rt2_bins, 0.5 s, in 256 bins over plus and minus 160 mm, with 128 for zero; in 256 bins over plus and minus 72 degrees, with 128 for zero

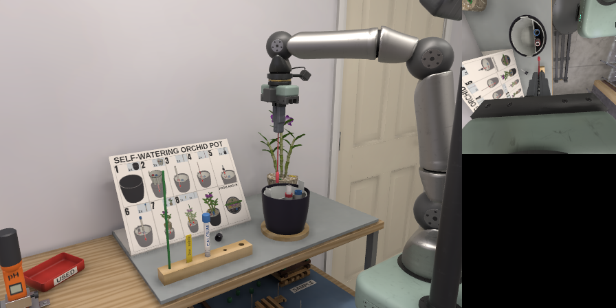R 382 247 366, 0 1 -100, -100 0 0, 2. Base. Camera -411 906 562, 82 -51 -25, -54 -84 -2

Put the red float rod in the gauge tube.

0 129 112 127 128 128 128 248 128 128 128
